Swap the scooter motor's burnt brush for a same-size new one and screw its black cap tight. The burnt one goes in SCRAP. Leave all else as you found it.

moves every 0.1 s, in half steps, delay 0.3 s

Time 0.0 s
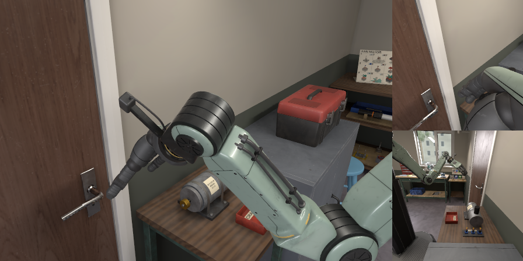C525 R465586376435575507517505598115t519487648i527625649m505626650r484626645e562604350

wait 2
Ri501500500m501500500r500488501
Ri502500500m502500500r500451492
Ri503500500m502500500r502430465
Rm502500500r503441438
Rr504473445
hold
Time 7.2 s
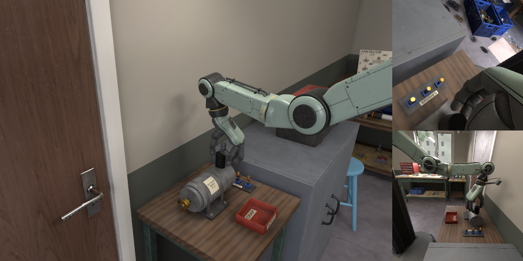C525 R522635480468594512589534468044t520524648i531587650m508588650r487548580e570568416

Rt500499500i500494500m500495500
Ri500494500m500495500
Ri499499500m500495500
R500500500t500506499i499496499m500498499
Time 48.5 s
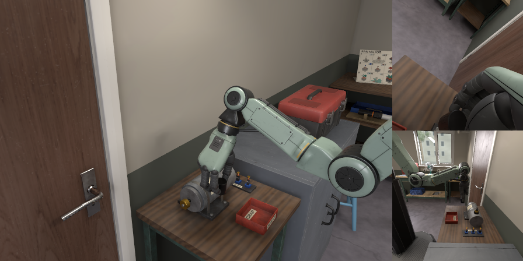C525 R518637437511596525432525431028t519533648i531581650m508579649r486552567e589594392

R503538479t503519495
R501532493t502519495m500491496
R502516499498500501500
R500504500
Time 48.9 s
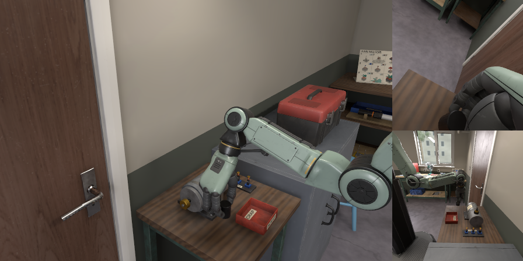C525 R520649426517597516428523434029t519532648i531581650m508579649r486552567e593597386

hold
hold
hold
R500512500e500512500
R500530500e500530500
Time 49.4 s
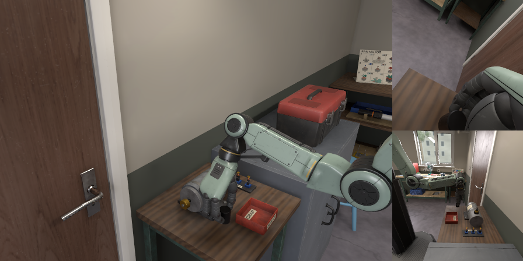C525 R520652426517597515428523434028t519533648i531581650m508579649r486552567e594598385

R500540500e500540500
R500538500e500540500
R500530500e498534501
hold
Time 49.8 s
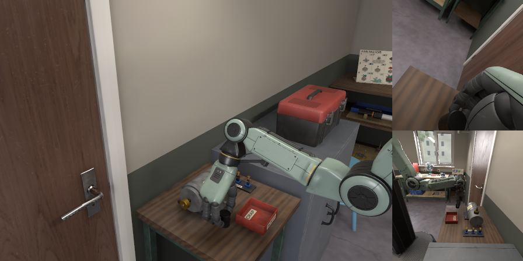C525 R520657426517597515428523434028t519533648i531581650m508579649r486552567e594601385

hold
hold
hold
hold
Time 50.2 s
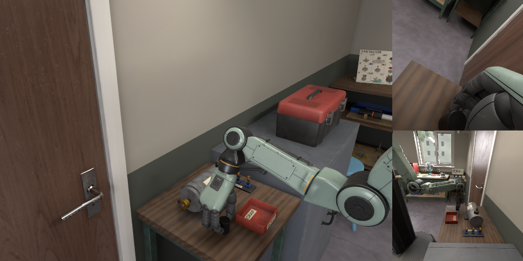C525 R520662426517597515428523434028t519533648i531581650m508579649r486552567e594608385

R503508501
R503516501
R502518499
R500516500t502514497i498489497m500493497
Rt501505499i499496499m500498499
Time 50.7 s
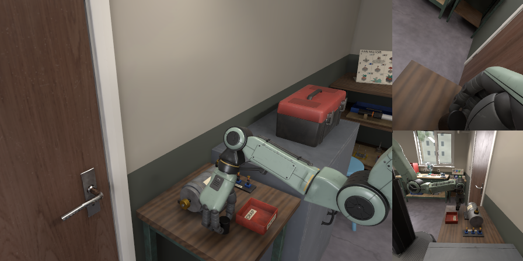C525 R520662426517597515428523434028t519533648i531581650m508579649r486552567e594607385

R500502500t500500499i500501500m500501500
Rt500499500
Ri500501500m500502500
Ri500501500
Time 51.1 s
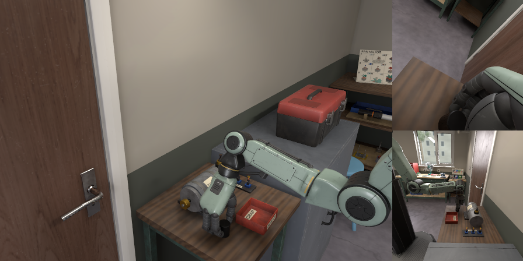C525 R521665426517597515428523434029t519532648i531581650m508579649r486552567e594608385

Rt500498500i500503500m500504500
Rt500493500i500508499m500507500r500499504
Ri500506500r500499506
Rt501496501i499503500m500504501r500499506
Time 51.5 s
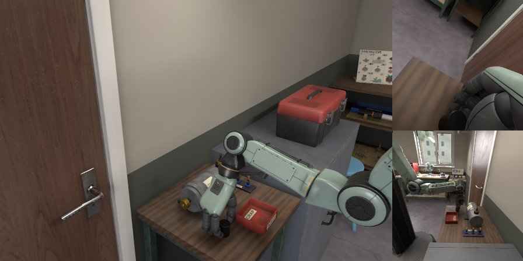C525 R521665426517597515428523434033t519530648i531583650m508581649r486552567e594608385

Rr500499507
Rr500499506
Rr500498505
hold
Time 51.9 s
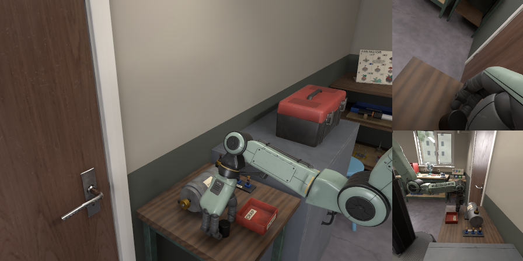C525 R521666426517597515428523434046t519524648i531590650m508588649r486550572e594608385

hold
R500486500
R500468500
R500456500
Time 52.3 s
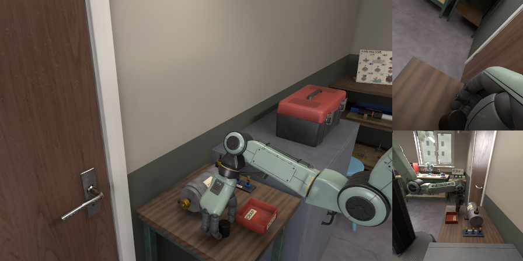C525 R521665426517597515428523434046t519524649i530589650m508588650r486548579e594608385

R500452500
R500458500
R500470500
R500484500
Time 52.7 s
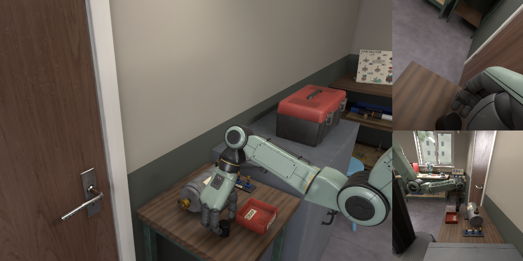C525 R521659426516597516428523434046t519524649i530589650m508588650r486548579e594607385

hold
hold
hold
Rt500499500i500501501m500500499
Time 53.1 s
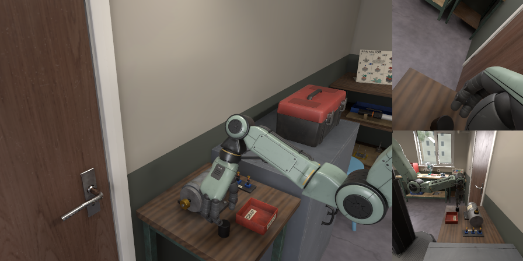C525 R521652426516597516428523434046t519524649i530589650m508588650r486548579e593607386

Rt500491501i498510502m499489494
Rt500478502i495522502m499470473
Rt500470499i494530498m499469456
Rt500475497i495523497m498480454
Rt500484497i496515497m501492468
Ri495505498m501499487
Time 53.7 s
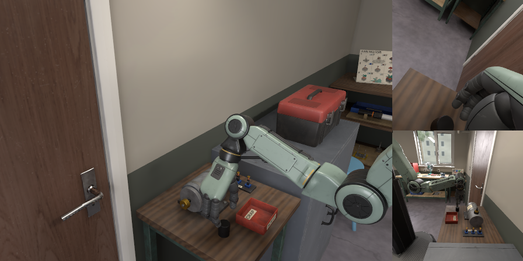C525 R521652426517597515428523434054t519514651i528600652m509573640r486548579e593607386

Rm501499494
hold
R501494511500498504500t500503501i499498500
R503484530503496512500t500506501i499495500
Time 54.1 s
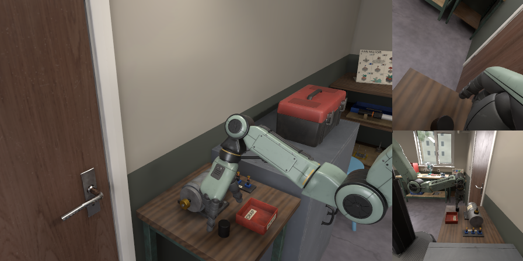C525 R521652426517597515428523434082t519487648i523623649m507553592r486548579e593607386

R507472552508494523500t500509501i499493500
R509462571511492532500t500511501i500494499
R510458582513492536500t500511500
R511456588513490538500t500511500i500495499
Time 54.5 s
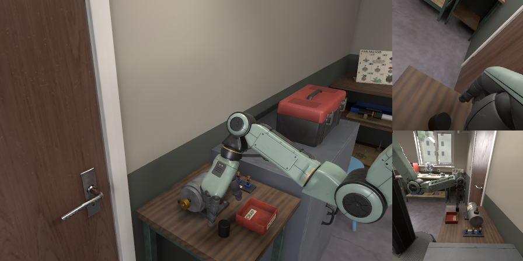C525 R521651429512598517428520433075t519490648i520615651m508552590r486548579e594607387

R509458589513490538500t500510500i500493500
R509458589513490538500t500509500i500491500
R510458586515490537500t500510500i500490500
R510458586516490539500t500509500i500490500
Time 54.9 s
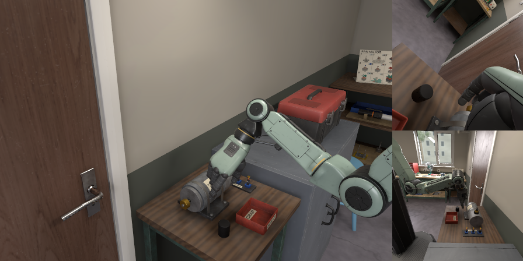C525 R522642447484595525429507430057t520504649i520608650m508552590r486548579e599607392

R508462582513492538500t500509500i500489500
R508468574511492532500t500509500i500489500
R504482556508494523500t500509500i500489500
R501506530506498513500t500510500i501489500
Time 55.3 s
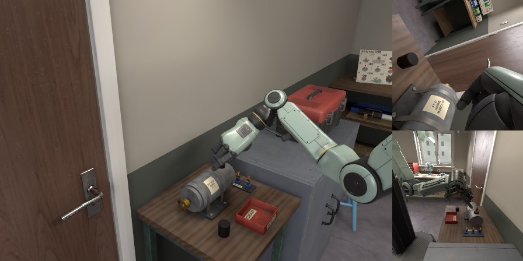C525 R522631467455583533435494424039t519516649i520596650m508552590r486548579e603604401

R501518511503500507500t500510500i500494500
R501510502t500504500i500494500
R500502500502500499500t500504500i500496500
Rt500503499i500496499
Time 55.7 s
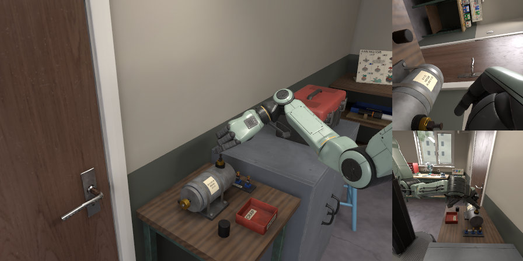C525 R522628479439571535440487421022t519527649i520583650m508552590r486548579e605601408

Rt500509498i501491498m500500497r500501498
R499508498t500502500i500500499m500501500r500500501
R499522498i500502500m500500501r500500501
R499532498i499504501
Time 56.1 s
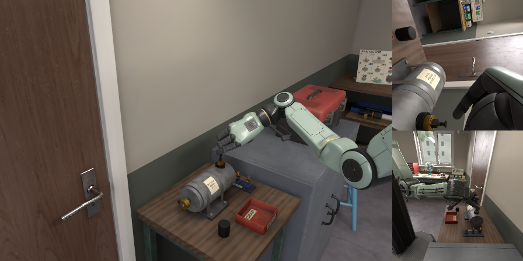C525 R522629480438570536440488421012t519533649i521577650m508552590r486548579e605601408

R500532500
R500524500
hold
hold
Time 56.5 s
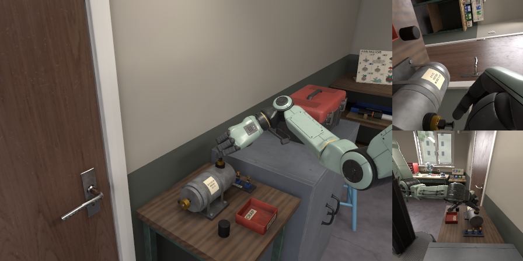C525 R522633480438570535440488421010t519536649i521576650m508552590r486548580e605601407

Rt500504500i500498500
Rt500507500i501495500
hold
Rt500506500i501495500
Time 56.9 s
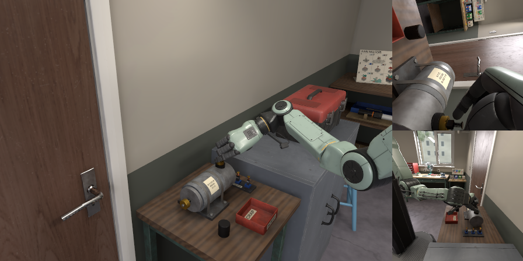C525 R522636480438570535440488421010t519535649i521577650m508552590r486548580e605602407

Rt500505500i500495500
Rt500500499i500495500
Rt500505499i500497499m500500499
Rt501511497i501492497m500500497r500500497
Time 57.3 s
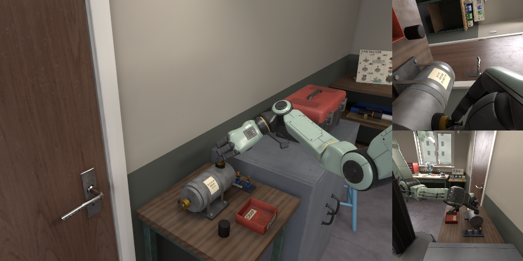C525 R522636480438570535440488421001t519542649i522572650m508552590r486548580e605602407

Rt502517495i503487495m500499496r500500496
Rt502517494i503486494m500500496
Rt502517494i503485494m500500496r500500497
Rm500500496r500500497
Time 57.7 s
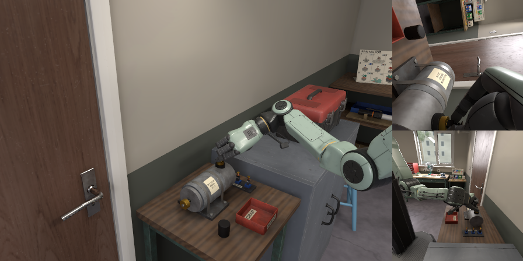C525 R522636480438570536440488421000t519543649i521570650m508552589r486548579e605602407

Rm500500496r500500497
Rm500500496r500501497
Rm500500496r500501497
R501496497
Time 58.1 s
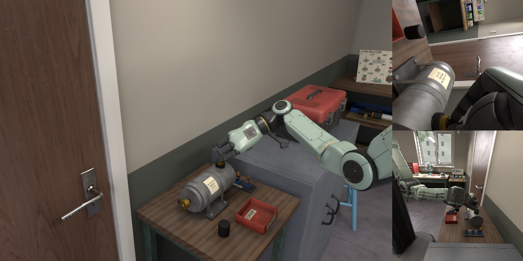C525 R522636480438570536440488421000t520544649i523570650m508552584r486548574e605602407

R501478497m500501497r500501497
R501456497
R510442484
R522444467m500501498r500502498
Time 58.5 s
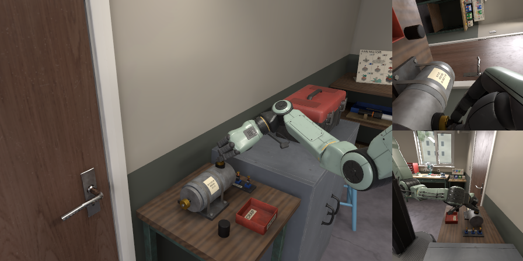C525 R522636480438570536440488421000t520544649i523569650m508552579r486549571e605602407

R539464446
R549488430
R552520427
R551544430500498500500t505515495
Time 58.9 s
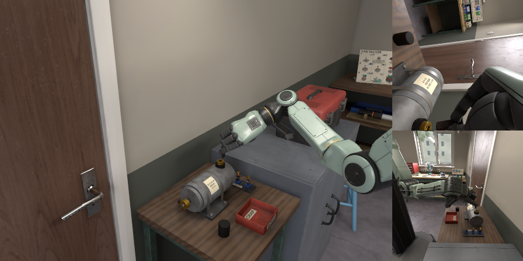C525 R525625476439570536440488421000t518545648i523570650m508554577r486551568e606603404

R549558435
R548564438
R547566440t504513496i501487496
R543562442t504508498i500491498
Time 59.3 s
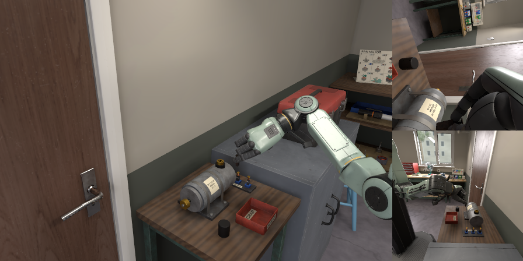C525 R536628460438570536440488421000t518545648i523570650m508554575r486552567e614611389

R536554450t504507498i500493498
R529546462m500500501
R517540479t502507498r500499501
R506536490
